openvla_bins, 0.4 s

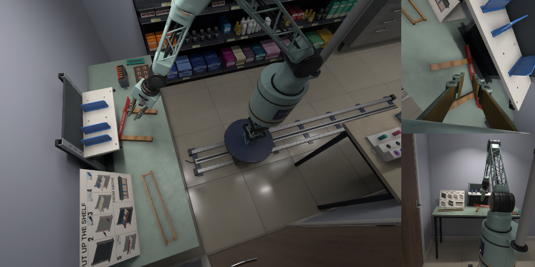R -385 -110 1077, -57 45 69, -78 -56 -28, 26. Base. Camera 1121, 2 -45 -89

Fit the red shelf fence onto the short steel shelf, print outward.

94 124 168 171 102 105 38 128 128 128
